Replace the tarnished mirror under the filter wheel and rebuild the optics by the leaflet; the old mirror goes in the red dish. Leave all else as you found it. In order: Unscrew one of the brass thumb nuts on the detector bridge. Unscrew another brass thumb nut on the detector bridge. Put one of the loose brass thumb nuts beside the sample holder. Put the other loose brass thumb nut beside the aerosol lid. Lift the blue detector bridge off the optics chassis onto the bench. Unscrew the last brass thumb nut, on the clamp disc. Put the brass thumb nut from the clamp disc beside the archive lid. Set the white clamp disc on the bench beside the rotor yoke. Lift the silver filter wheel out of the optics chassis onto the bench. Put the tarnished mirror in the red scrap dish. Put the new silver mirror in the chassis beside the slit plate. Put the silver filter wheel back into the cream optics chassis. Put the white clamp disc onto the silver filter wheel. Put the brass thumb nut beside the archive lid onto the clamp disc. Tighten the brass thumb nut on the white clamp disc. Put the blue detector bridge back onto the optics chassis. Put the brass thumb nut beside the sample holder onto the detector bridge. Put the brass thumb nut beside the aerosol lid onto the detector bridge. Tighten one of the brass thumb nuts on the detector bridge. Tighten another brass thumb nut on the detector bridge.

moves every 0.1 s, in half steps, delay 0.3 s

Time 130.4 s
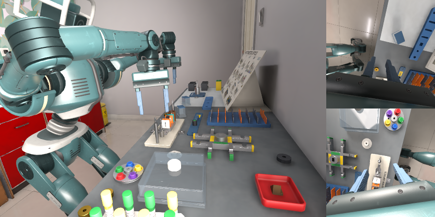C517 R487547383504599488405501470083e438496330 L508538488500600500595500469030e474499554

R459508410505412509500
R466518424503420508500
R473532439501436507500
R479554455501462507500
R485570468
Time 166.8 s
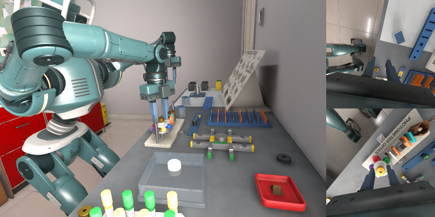C517 R494556398500600500564500577033e446490340 L508538488500600500595500469030e474499554

R500500500500392500500
R500500500500390500500
R500500500500390500500
R500500500498390499500
R500500500501390498500e503510499
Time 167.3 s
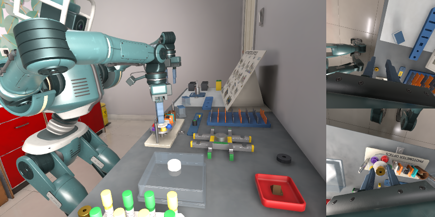C517 R494556398500600500469500595033e447495339 L508538488500600500595500469030e474499554

R500500500500390500500
R500500500500392500500
R500500500500390500500
R500500500500390500500
R500500500498390499500e502506501
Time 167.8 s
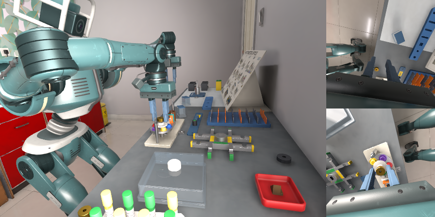C517 R494556398500600500401500515033e448498338 L508538488500600500595500469030e474499554

R502500501498388499500
R500500500500390500500
R500502500500392500500
R500500500500390500500
R500500500500390500500e502506501
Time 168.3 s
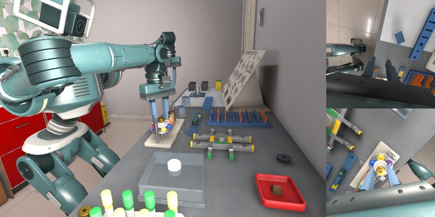C517 R494556398500600500427500431033e448502338 L508538488500600500595500469030e474499554

R500500500500390500500
R500500500498398499500
R500500500498436499500
R500500500500476500500
hold
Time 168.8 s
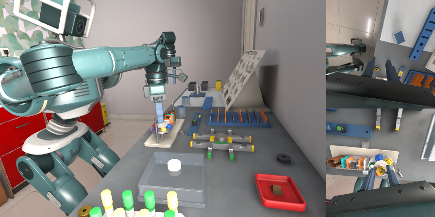C517 R494556398500600500517500402033e449504338 L508538488500600500595500469030e474499554

R500500500500500500500
R500500500500500500467
hold
hold
hold
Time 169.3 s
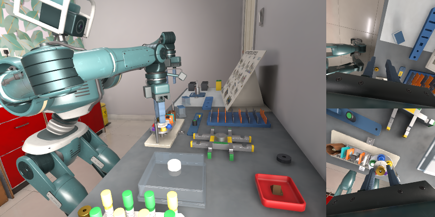C517 R494556398500600500528500404028e449505338 L508538488500600500595500469030e474499554

R500500500500508500500
R500500500500544500500
R500500500500584500500
R500500500502604501500e497484501
R500500500502610501500
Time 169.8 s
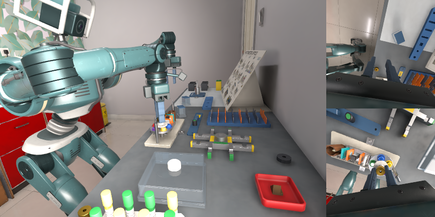C517 R494556398500600500515500401023e449504338 L508538488500600500595500469030e474499554

R500500500500610500500
R500500500502608501500
R500500500502610501500
R500500500500610500500
R500500500500610500500
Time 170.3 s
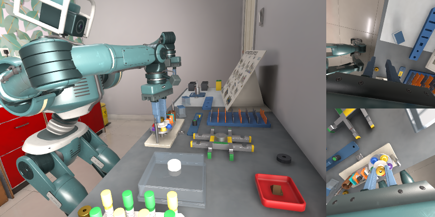C517 R494556398500600500420500440023e448501338 L508538488500600500595500469030e474499554

R500500500500608500500e499484504
R500500500500610500500
R500500500500610500500
R500500500501610498500
R500500500501608498500
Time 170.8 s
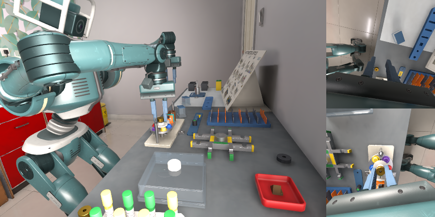C517 R494556398500600500404500527023e448498338 L508538488500600500595500469030e474499554

R500500500502610501500e497482503
R500500500502610501500
R500500500500610500500
R500502500500610500500
R500502500502610501500
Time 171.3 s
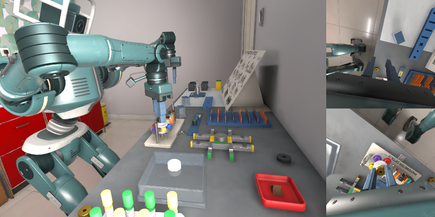C517 R494556398500600500471500596023e447494339 L508538488500600500595500469030e474499554

R500502500502610501500
R500502500500610500500e495478507
R500502500500610500500
R500502500502610501500
R500502500502610501500
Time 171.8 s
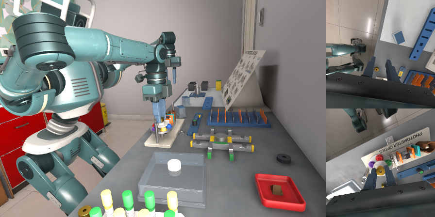C517 R494556398500600500573500569023e447490340 L508538488500600500595500469030e474499554

R500502500500610500500
R500502500500602500500
R500502500500564500500
R500502500500524500500
hold
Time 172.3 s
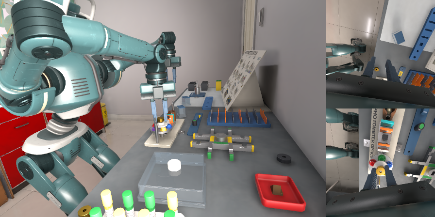C517 R494556398500600500599500487023e446485342 L508538488500600500595500469030e474499554

hold
R500502500500500500510
R500502500500500500509
hold
hold
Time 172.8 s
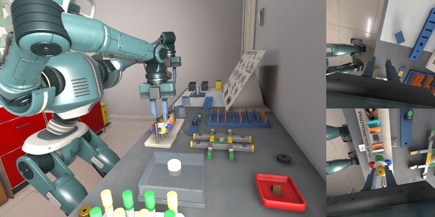C517 R494556398500600500597500476027e446485343 L508538488500600500595500469030e474499554

R500498500500492500500
R500498500500454500500
R500500500500414500500
R500500500500394500500e501516492
R500500500500392500500
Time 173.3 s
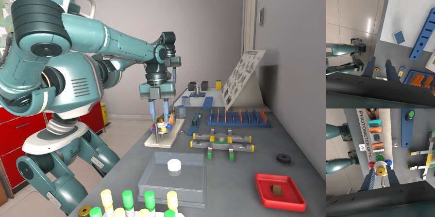C517 R494556398500600500599500489032e446486342 L508538488500600500595500469030e474499554

R500500500501390498500
R500500500500390500500
R500500500498390499500
R500500500498390499500e503512497
R500500500500390500500
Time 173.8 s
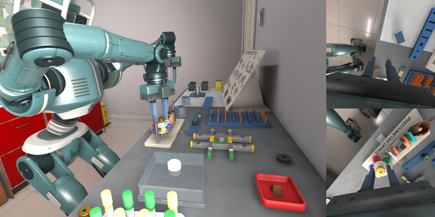C517 R494556398500600500555500583032e447491340 L508538488500600500595500469030e474499554

R500500500500390500500
R500500500500390500500
R500500500500390500500e501512496
R500500500500390500500
R500500500500392500500
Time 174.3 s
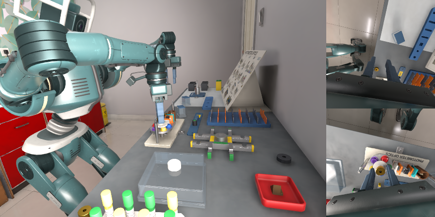C517 R494556398500600500469500595032e447495339 L508538488500600500595500469030e474499554

R500502500500390500500
R500500500500390500500e500510496
R500500500500390500500
R500500500500390500500
R500500500500390500500
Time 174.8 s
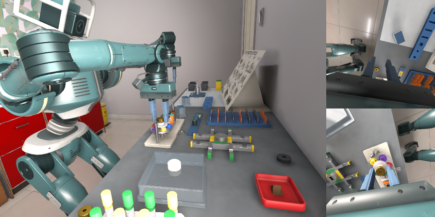C517 R494557398500600500403500525032e448499338 L508538488500600500595500469030e474499554

R500500500501390498500e501508498
R500500500499390497500
R500500500498390499500
R500500500498392499500
R500500500500390500500
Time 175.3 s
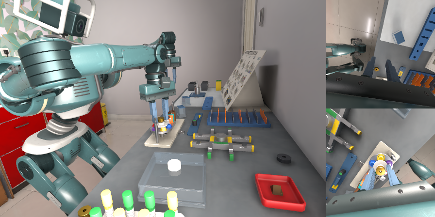C517 R494556398501600500435501424032e448502338 L508538488500600500595500469030e474499554

R500500500500390500500e502506501
R500500500500398500500
R500500500498436499500
R500500500498476499500
R500500500
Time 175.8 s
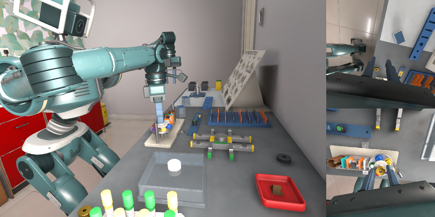C517 R494556398501600500524500403032e449504337 L508538488500600500595500469030e474499554

hold
R500500500500500500468
hold
hold
hold
R500500500500508500500
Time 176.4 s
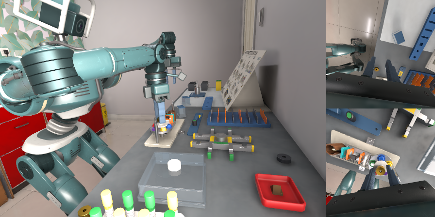C517 R494556398501600500528499404025e449505338 L508538488500600500595500469030e474499554

R500500500502546501500
R500500500502586501500
R500500500502604501500
R500500500502610501500e497486501
R500500500502610501500
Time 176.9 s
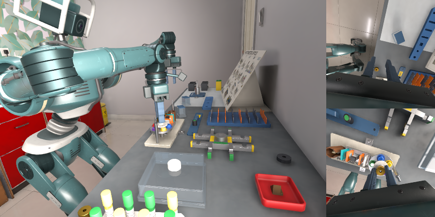C517 R494556398501600500507500400024e449504338 L508538488500600500595500469030e474499554

R500502500502608501500
R500500500502610501500
R500500500502610501500
R500502500503612499500
R500502500501610498500e496484500
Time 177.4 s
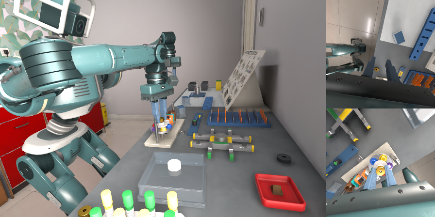C517 R494556398500600499420500440024e449501338 L508538488500600500595500469030e474499554

R500502500500610500500
R500502500500608500500
R500502500500610500500
R500502500500610500500
R500502500500610500500e497482503
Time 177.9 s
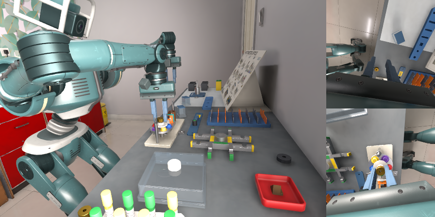C517 R494556398500600500411500545024e448498339 L508538488500600500595500469030e474499554

R500502500502608501500
R500502500502608501500
R500502500500610500500
R500502500500612500500
R500502500502610501500
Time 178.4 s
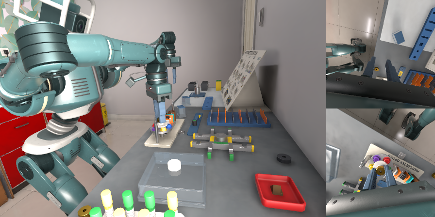C517 R494556398500600500490500599024e447494339 L508538488500600500595500469030e474499554

R500502500500610500500e496480505
R500502500500608500500
R500502500500610500500
R500502500500610500500
R500502500501608498500
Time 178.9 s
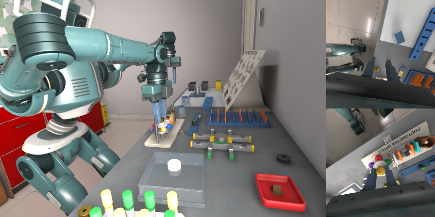C517 R494556398500600500573500568024e447490341 L508538488500600500595500469030e474499554

R500502500500602500500
R500502500500564500500e495482507
R500502500501524498500
hold
hold
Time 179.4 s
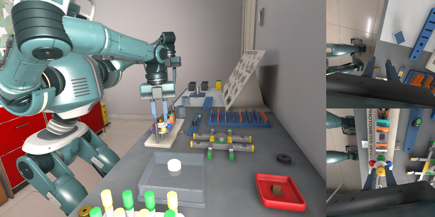C517 R494556398500600500598500481024e446485342 L508538488500600500595500469030e474499554

R500502500500500500510
R500502500500500500509
hold
hold
R500498500501492498500
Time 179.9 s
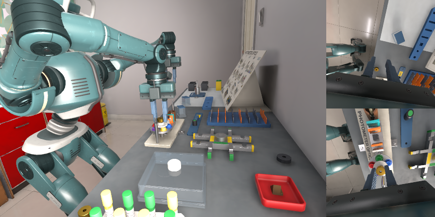C517 R494557398500600500597500476032e446485343 L508538488500600500595500469030e474499554

R500498500500456500500
R500500500500416500500
R502500501500396500500
R500500500500394500500
R500500500500392500500
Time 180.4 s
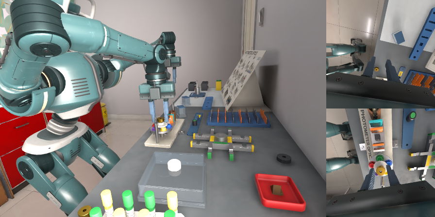C517 R494557398500600500600500497033e446487342 L508538488500600500595500469030e474499554

R500500500500394500500
R500500500500394500500e501510496
R500500500499394497500
R500500500499392497500
R500500500500394500500
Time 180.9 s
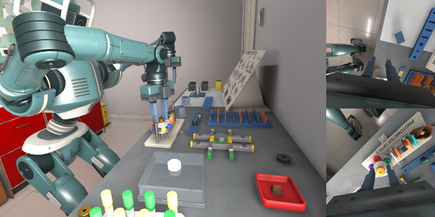C517 R494557398500600500550500587033e447492340 L508538488500600500595500469030e474499554

R500500500499394502500
R500500500500392500500
R500500500500394500500
R500500500500394500500e501508498
R500500500500394500500
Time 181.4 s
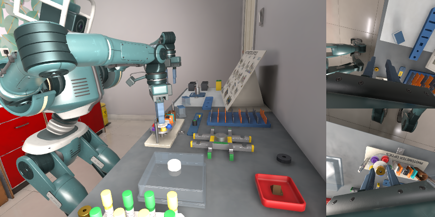C517 R494557398500600500464500593033e448496339 L508538488500600500595500469030e474499554

R500500500499392497500
R500500500501394498500
R500500500500392500500
R500502500498394499500e504508501
R500500500498394499500
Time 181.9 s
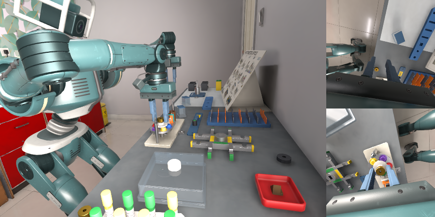C517 R494557398501600500401501512033e448500338 L508538488500600500595500469030e474499554

R500500500500394500500
R500500500500392500500
R500500500500392500500e502506501
R500500500498402499500
R500500500498438499500
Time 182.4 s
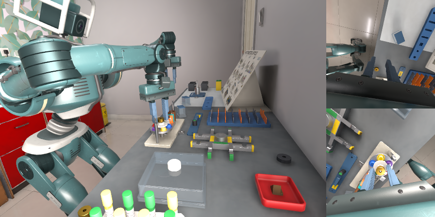C517 R494557398501600500435501424033e448503338 L508538488500600500595500469030e474499554

R500502500500476500500
hold
hold
R500498500500500500467
hold
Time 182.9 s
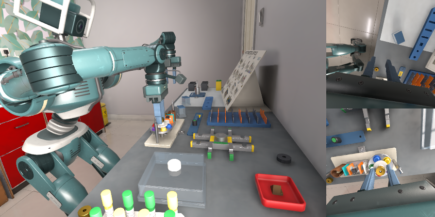C517 R494557398501600500477500403033e449504338 L508538488500600500595500469030e474499554

hold
R500500500
R500500500500508500500
R500500500500544500500
R500500500500582500500
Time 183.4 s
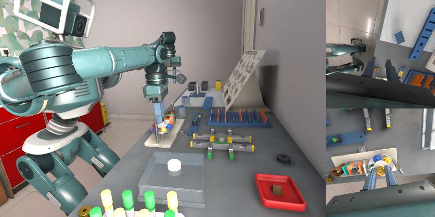C517 R494557398501600500477500403024e449504338 L508538488500600500595500469030e474499554

R500500500500602500500
R500500500502606501500e497486501
R500500500502606501500
R500500500502606501500
R500500500502606501500
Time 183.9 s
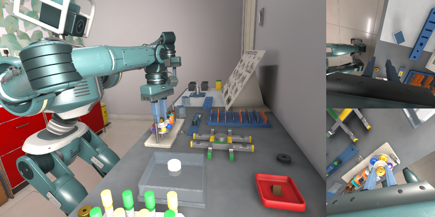C517 R494557398501600500420500440024e448502338 L508538488500600500595500469030e474499554

R500500500500606500500
R500500500500604500500
R500500500502604501500e496484500
R500500500502606501500
R500500500500606500500
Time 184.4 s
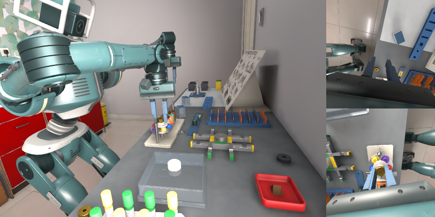C517 R494557398500600500409501541024e448499338 L508538488500600500595500469030e474499554

R500500500500606500500
R500500500502606501500
R500500500502606501500
R500500500502606501500e498482506
R500500500502606501500
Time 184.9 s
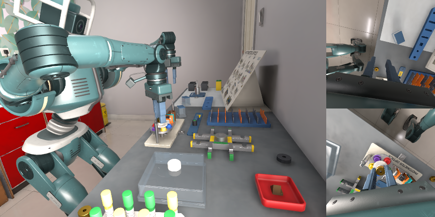C517 R494557398501600500483500598024e447496339 L508538488500600500595500469030e474499554

R500502500502606501500
R500502500502606501500
R500502500502606501500
R500502500502606501500
R500502500500608500500e495478507
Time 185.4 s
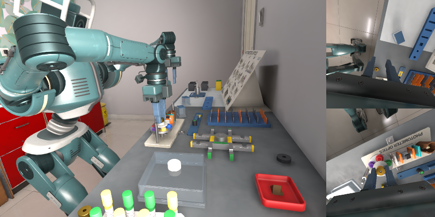C517 R494557398500600499564500577024e447491340 L508538488500600500595500469030e474499554

R500500500500610500500
R500500500500602500500
R500500500500564500500
hold
hold
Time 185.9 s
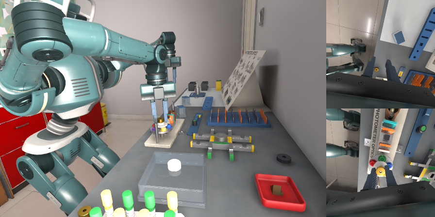C517 R494557398500600500600500493024e446486342 L508538488500600500595500469030e474499554

hold
R500500500500502500512
hold
hold
R500500500500502500500
hold
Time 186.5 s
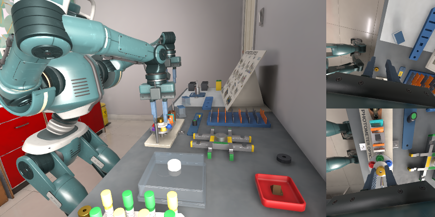C517 R494557398500600500598500483029e446486342 L508538488500600500595500469030e474499554

hold
R500486500 L505502487
R499468497 L512504470
R493446486 L521508448
R483434474 L527512429
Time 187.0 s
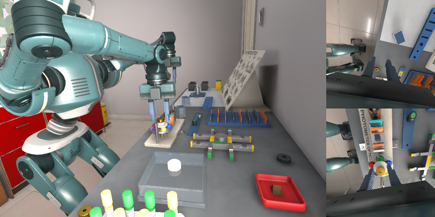C517 R494557398500600500598500481036e446486342 L508538488500600500595500469030e475499553

R465448447 L533512414
R451472424 L537514409
R444486410 L539516404e550480414
R442492408 L538516401
R444494410 L537514403
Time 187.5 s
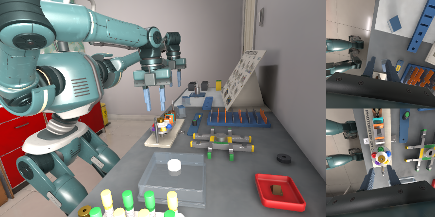C517 R489544390501600500598499481036e435482334 L515541471500600500595500469030e487494537

R444494410e413518450 L538516405
R444494410 L537522407
R445494411 L535532413
R448494416 L528550431
R455494426 L519562454
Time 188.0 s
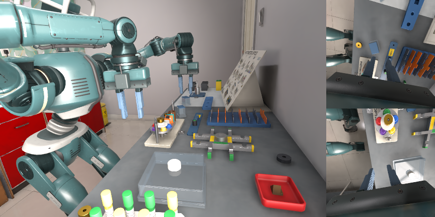C517 R472541363501600500598499481036e411487318 L525546442500600500595500469030e498492512

R466494445 L511556478
R476498462 L505540493
R488500482 L502520501
hold
hold
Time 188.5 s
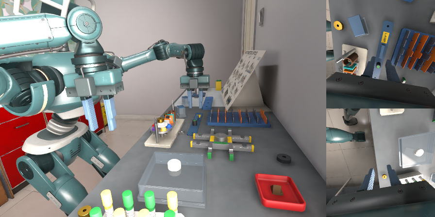C517 R461540346500600500598500481036e394496312 L530559431500600500595500469030e501499501

hold
hold
L498512499
L498524499
L500536500
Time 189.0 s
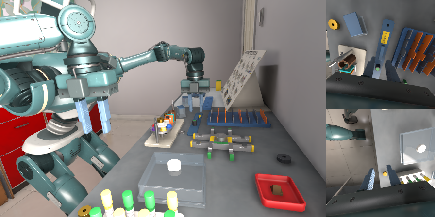C517 R460540345500600500598500481036e393496312 L530560431500600500595500469030e501499501

L500540500e503514497
L500536500e502508494
L500524500e501506496
L500512500
hold
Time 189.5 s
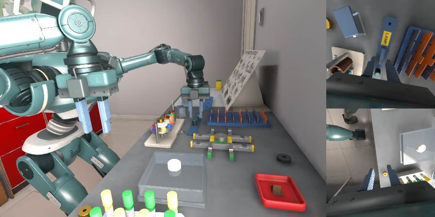C517 R460540345500600500598500481036e393496312 L530568431500600500595500469030e502502500

hold
L500498500500500500470
hold
hold
hold
hold
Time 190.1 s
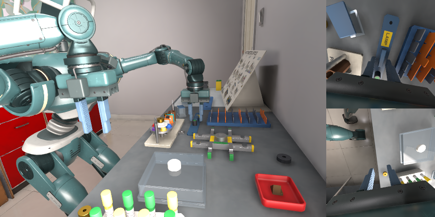C517 R460540345500600500598500481036e394496312 L530570431500600500595500469025e502503500

hold
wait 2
L500486500
L500466500
L503436499
L502416501
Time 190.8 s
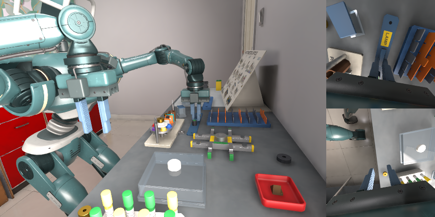C517 R460540345500600500598500481036e394496312 L530569431500600500595500469011e502502500

L500398500
L495398496
L469424481
L438456466
L415488455
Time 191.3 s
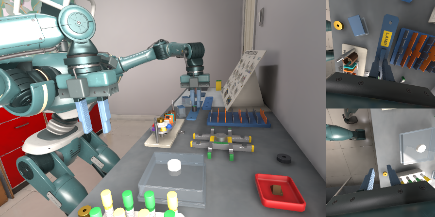C517 R460540345500600500598500481036e394496312 L529546431500600500595500469011e500493500

L408504450e495484474
L412512451e496486468
L419512454e496490468
R500500500 L438508466e496492473
L460506477
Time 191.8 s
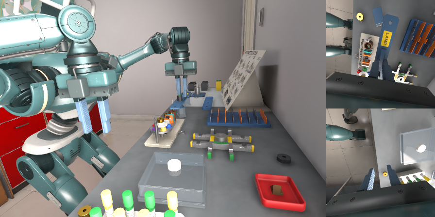C517 R460540345500600500598500481036e394496312 L509542420501600500595500469011e498488495

L480502490
hold
hold
hold
hold
